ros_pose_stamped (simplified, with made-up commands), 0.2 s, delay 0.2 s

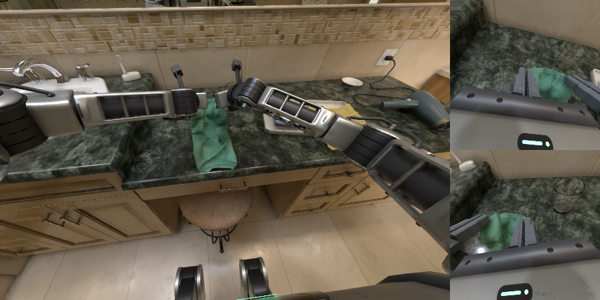R 657 -45 127, 79 35 -50, 41 -91 1, 3. L 649 59 127, 87 1 -49, 1 -100 0, 4. Base. Head -6 48. Camera 118 -8 433, 67 -7 -74, -10 -99 0
right_pose: {position: {x: 0.6574, y: -0.0452, z: 0.1266}, orientation: {x: -0.846, y: -0.181, z: -0.492, w: 0.102}}
right_gripper: {position: 0.0029}
left_pose: {position: {x: 0.6490, y: 0.0588, z: 0.1268}, orientation: {x: -0.863, y: -0.004, z: -0.505, w: 0.004}}
left_gripper: {position: 0.0036}
base: {forward: 0.0000, left: 0.0000, turn_left: 0.000}
head: {pan: -0.104, tilt: 0.836}

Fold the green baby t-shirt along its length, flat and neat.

right_pose: {position: {x: 0.6153, y: -0.0501, z: 0.1442}, orientation: {x: -0.826, y: -0.198, z: -0.513, w: 0.120}}
right_gripper: {position: 0.0000}
left_pose: {position: {x: 0.6065, y: 0.0539, z: 0.1432}, orientation: {x: -0.849, y: -0.004, z: -0.529, w: 0.002}}
left_gripper: {position: 0.0049}
base: {forward: 0.0000, left: -0.0001, turn_left: 0.000}
